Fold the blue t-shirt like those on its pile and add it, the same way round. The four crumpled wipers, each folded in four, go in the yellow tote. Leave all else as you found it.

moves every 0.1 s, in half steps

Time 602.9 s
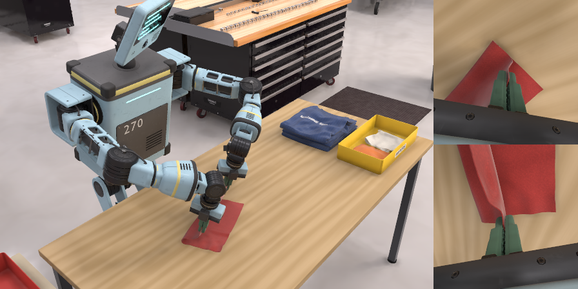C531 R481772551478597508591524467002e420693540 L503771615472595511595526516002e529695681

R528530487502498507500 L524530491505490510500
R525532487502498507500 L522532493508490509500
R521534489502500510500 L518534495508492509500
R515532492 L512532495505494507500
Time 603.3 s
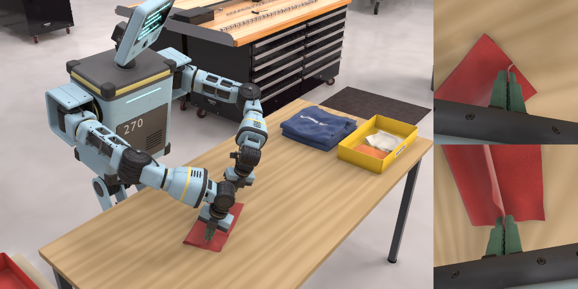C531 R486779549472595510590530468002e428700551 L507778613464592513592532523002e528700677

R510528495500500503500 L510528498502496504500
R504520495 L506522500502496501500
R501514498499500502500 L501518498502498501500
R500506497499500502500
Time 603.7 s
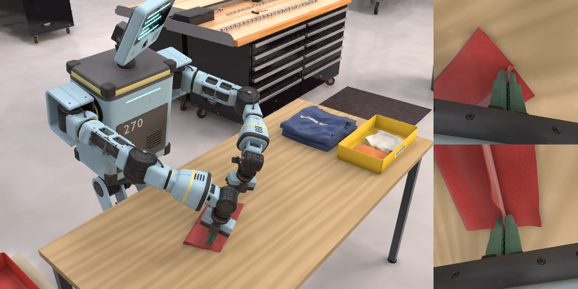C531 R487782549471595510590531468002e432704556 L508783612462592513591534525002e526703676

hold
L500502503
hold
hold
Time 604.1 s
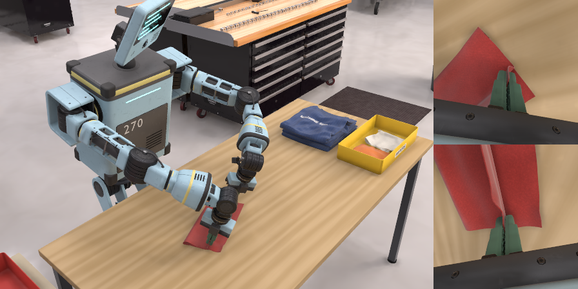C531 R487782549471595510590531468002e432704557 L508783613462592513591534525002e526704676

R501500498
R501500498500500500514 L502500501502500501514
hold
L498500499
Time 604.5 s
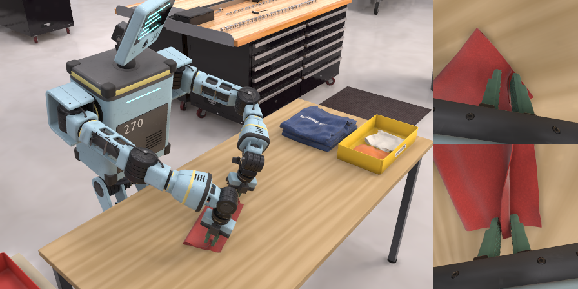C531 R487783548471595510590531468016e432704557 L508783613462591514590534526016e526704676

hold
hold
hold
hold
R503504500498500496500 L504502498497500492500
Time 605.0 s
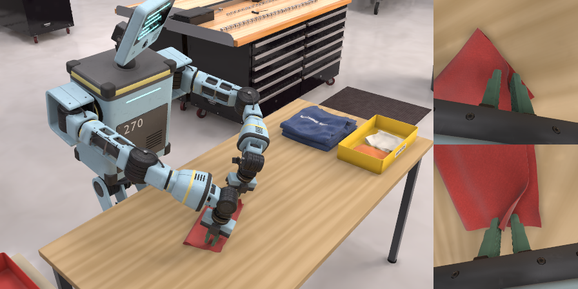C531 R487782548471595510590531468016e432704557 L508783613462591514590534526016e526704676

R507506498496500489500 L507506498496500483500e505484504
R511506496493500481500 L512508495493500475500
R517506493491500476500 L515508492490500469500
R522506493493500475500 L521508492488500468500
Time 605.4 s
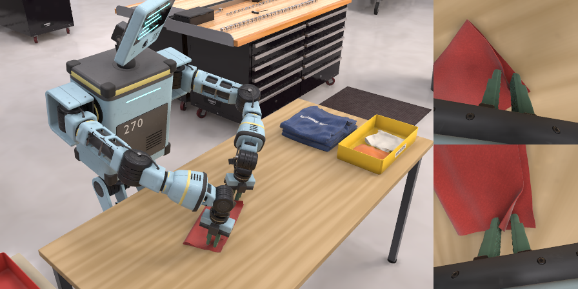C531 R490784548482598505593518467016e428702551 L510785612478597509595520524016e527701677

R527506494494500476500 L528506490488500468500
R532506491494500479500 L533504489490500472500
R535506488495500485500 L535502488492500479500
R537504488496500489500 L539502486495496488500
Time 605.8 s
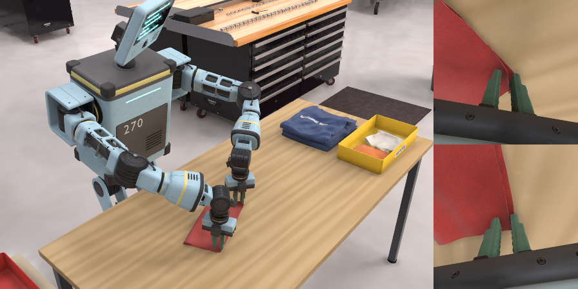C531 R496785545497600501594503467016e426702549 L517786609498600501597502524016e528698677

R540500488 L539500486498492493500
R537496488 L535496488500488497500
R532490491 L531488490500484500500
R518470495 L518466495500480500500
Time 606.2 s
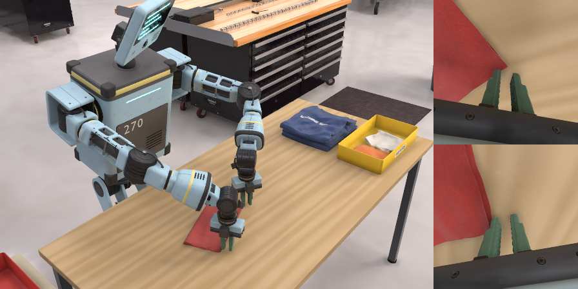C531 R504784543499600500594501467016e433704558 L524785607500600500595500532016e528698676

R508450497 L507446498500480500500
R501448496 L501446498500484500500
R500464500 L500462500500490500500
R502482501 L500482500
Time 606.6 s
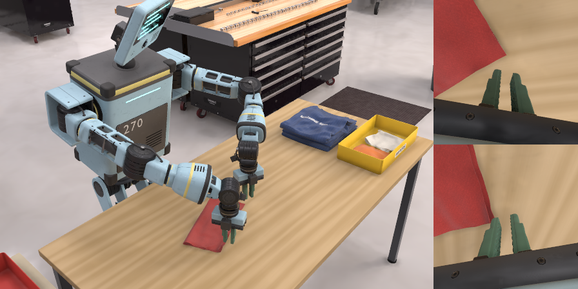C531 R505775542500600500594500467016e432699554 L525775606500600500590500543016e529693678

R500494500
hold
hold
R486486495500496500500 L487490497500494500540
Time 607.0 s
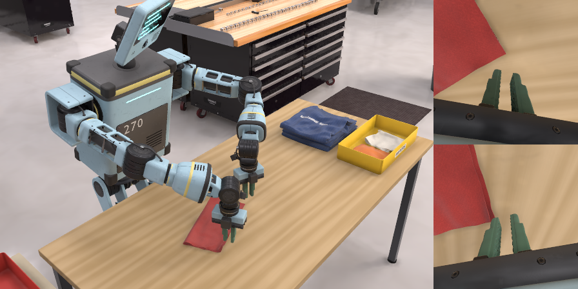C531 R505774542500600500594500467016e432698554 L525774606500600500590500543016e529693678

R467472492500490500500 L471478493500488500540
R444456485500482500500 L454462486500482500540e499476489
R429448483500476500500 L442454484500478500540e497472482
R424440481500476500500 L438450483500476500540
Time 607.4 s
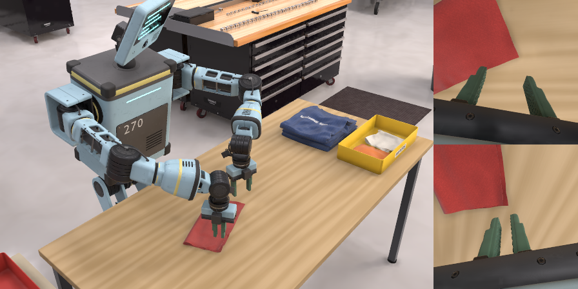C531 R494766540500600499598500479016e420690540 L517767604501600500584499554064e529688675

R422440482502476501500e424448438 L438452483500474500532
R424440484502474501500e426450448 L437452484502474501500
R425438482502474501500 L438450483499474502500
R424438481502474501500 L436450481499476502500
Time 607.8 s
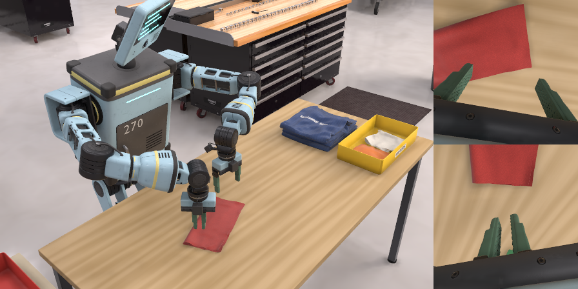C531 R478752537500600499600500497016e403680528 L503756600500600500572500569096e527684670

R424440481502474501500 L438452483502476501500
R425440482500474500500 L436452481502474501500
R426440481500476500500 L436450481500474500500
R425440482502476501500 L437450484500476500500
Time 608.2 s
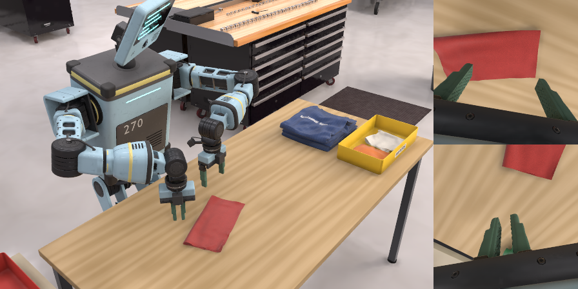C531 R462740533501600499599500516016e386673523 L489745597500600500558500581096e524679663

R428442482502476501500 L439452484500476500500
R441452485502480501500 L451462486500480500500e481472470
R458466490502484501500 L464474490499486502500
R478482494 L481486494499492502500
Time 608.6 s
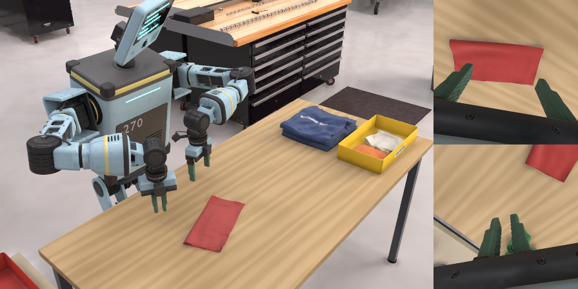C531 R449729530501600500595499530016e372669521 L479737594501600500546500589096e520673657

hold
hold
hold
hold
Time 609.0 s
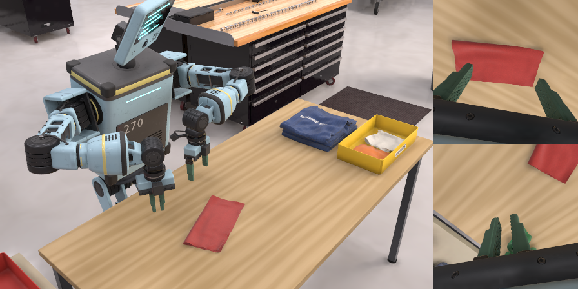C531 R448729530500600500595500531016e371669521 L478736594500600500544500590096e520673656

L509516492
R500500500 L519534485500498500500
L527554478500496500500
L534568474500494500500
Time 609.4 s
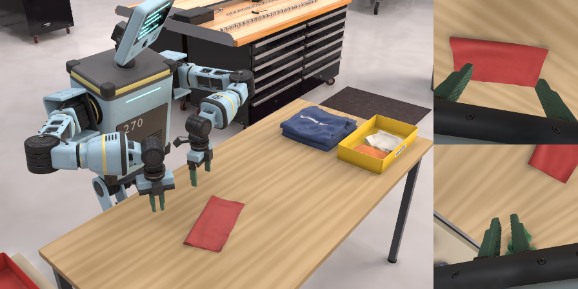C531 R448729530500600500595500531016e371669521 L481743591500600500543500590096e520677655

L535578472500492500500
L534578474500492500500
L527574478498494499500
L522570484498494499500
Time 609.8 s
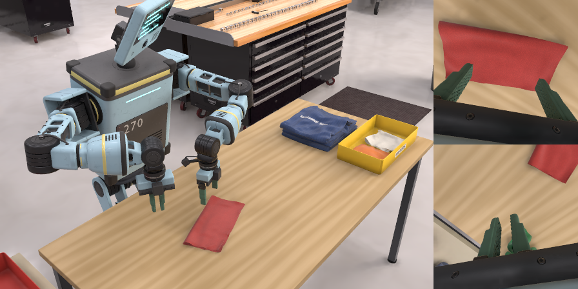C531 R448729530500600500595500531016e371669521 L488759585500600500538500593096e518687653

L516564488
L514560491500498500500
L511558494500498500500
L510556495
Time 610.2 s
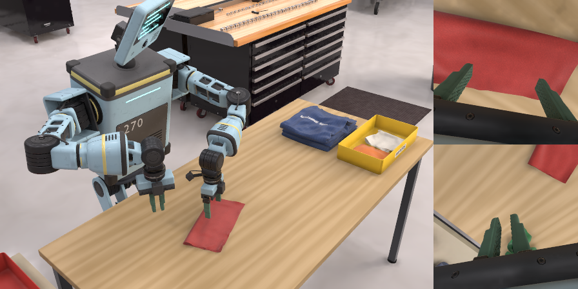C531 R448729530500600500595500531016e371669521 L491773583500600501536499593096e516695651

L505546497498498499500
L504532498
L503516500500498500500
L500506500
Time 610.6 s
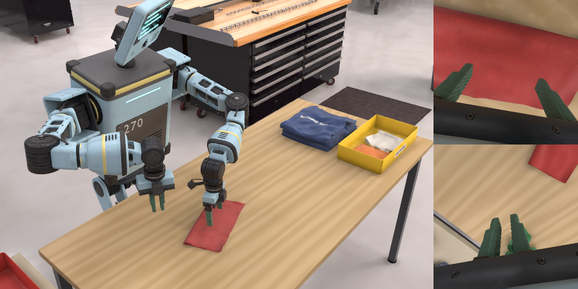C531 R448729530500600500595500531016e371669521 L492780583500600500535500594096e515699650

hold
hold
L500504500
L500508500
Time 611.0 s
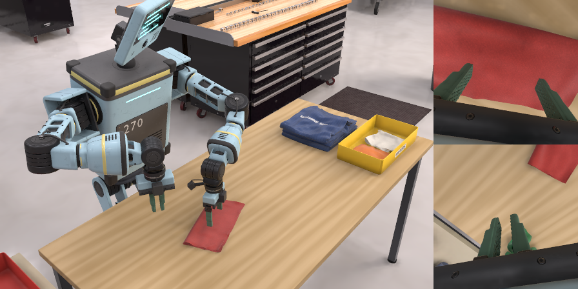C531 R448729530500600500595500531016e371669521 L492781583500600500534499594096e514699650

L499514502
L497516500
L498518499
L500516500
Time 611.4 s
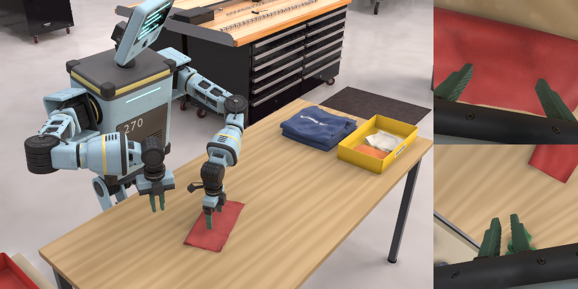C531 R448729530500600500595500531016e371669521 L492784583500600501534499594096e514701650

L500518500497500500500
L500516500
L500514500
L500510500
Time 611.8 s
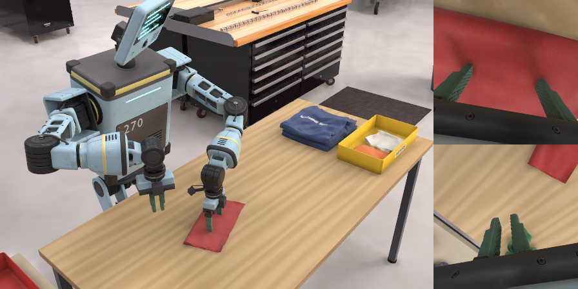C531 R448729530500600500595500531016e371669521 L492788583500600499534501594097e513703650

hold
L499504502500500500497
L500504500500500500496
hold
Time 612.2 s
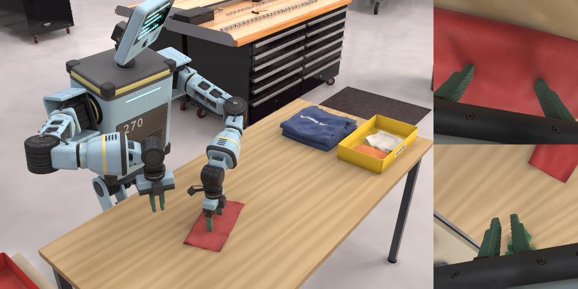C531 R448729530500600500595500531016e371669521 L492788583500600500534500594093e513703650

L500504500499500502503
hold
hold
L499504502500500500497
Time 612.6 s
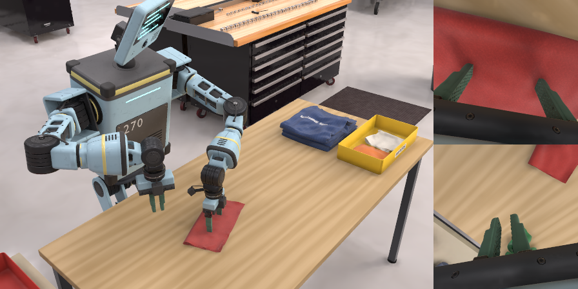C531 R448729530500600500595500531016e371669521 L492788583500600500534500594094e513703650

hold
L500504500500500500497
hold
L500504500499500502497
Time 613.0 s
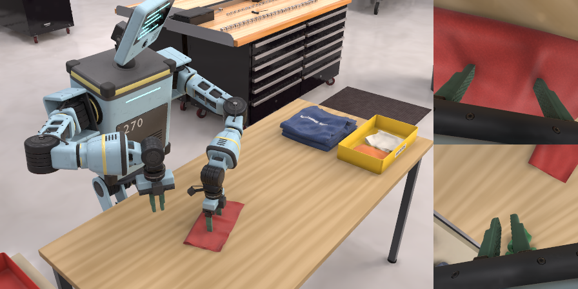C531 R448729530500600500595500531016e371669521 L492788583500600500534500594088e513703650

hold
L500504500500500500497
hold
L500504500498500499497
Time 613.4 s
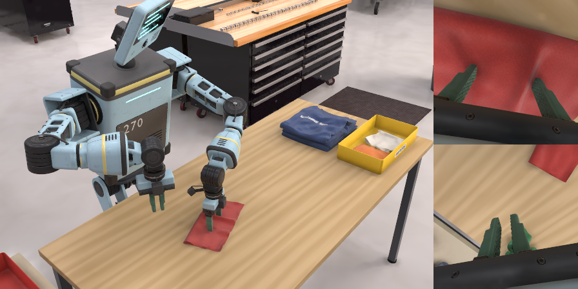C531 R448729530500600500595500531016e371669521 L492788583500600500534500594082e513703650

hold
L502504501499500502497
hold
L500504500500500500497
